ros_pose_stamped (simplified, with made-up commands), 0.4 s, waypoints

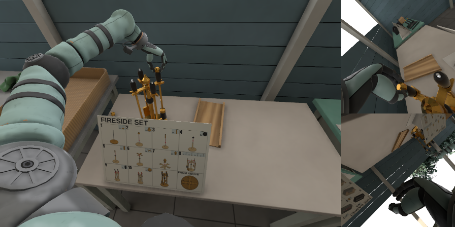R 460 -437 318, 97 -26 -2, 26 96 -5, 16, tips 13 25 105, 20 54 105, 6 53 105. L 567 417 335, 0 0 -100, -69 73 1, 16, tips 14 -24 104, 20 -51 105, 5 -53 105. Base. Head 32 44. Camera 101 44 702, 56 38 -73, 53 -85 -4
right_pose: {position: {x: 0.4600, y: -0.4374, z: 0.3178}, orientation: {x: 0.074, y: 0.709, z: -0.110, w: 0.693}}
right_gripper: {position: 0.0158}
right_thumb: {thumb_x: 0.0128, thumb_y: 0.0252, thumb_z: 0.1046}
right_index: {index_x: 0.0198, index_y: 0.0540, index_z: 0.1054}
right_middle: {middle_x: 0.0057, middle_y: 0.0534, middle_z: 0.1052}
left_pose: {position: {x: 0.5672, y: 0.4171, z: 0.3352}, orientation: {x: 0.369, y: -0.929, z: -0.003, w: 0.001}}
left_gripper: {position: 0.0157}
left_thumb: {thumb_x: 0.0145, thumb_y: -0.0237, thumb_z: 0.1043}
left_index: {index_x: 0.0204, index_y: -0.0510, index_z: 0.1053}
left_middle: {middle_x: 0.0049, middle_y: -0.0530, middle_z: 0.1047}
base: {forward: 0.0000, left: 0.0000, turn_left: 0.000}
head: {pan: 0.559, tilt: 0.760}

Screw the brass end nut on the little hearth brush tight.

right_pose: {position: {x: 0.4603, y: -0.4377, z: 0.3175}, orientation: {x: 0.075, y: 0.709, z: -0.110, w: 0.693}}
right_gripper: {position: 0.0157}
right_thumb: {thumb_x: 0.0125, thumb_y: 0.0252, thumb_z: 0.1048}
right_middle: {middle_x: 0.0056, middle_y: 0.0537, middle_z: 0.1052}
left_pose: {position: {x: 0.5665, y: 0.4160, z: 0.3358}, orientation: {x: 0.164, y: -0.986, z: -0.002, w: 0.000}}
left_gripper: {position: 0.0183}
left_thumb: {thumb_x: 0.0144, thumb_y: -0.0227, thumb_z: 0.1043}
left_index: {index_x: 0.0204, index_y: -0.0518, index_z: 0.1050}
left_middle: {middle_x: 0.0050, middle_y: -0.0549, middle_z: 0.1051}
base: {forward: -0.0001, left: 0.0000, turn_left: 0.000}
head: {pan: 0.557, tilt: 0.760}
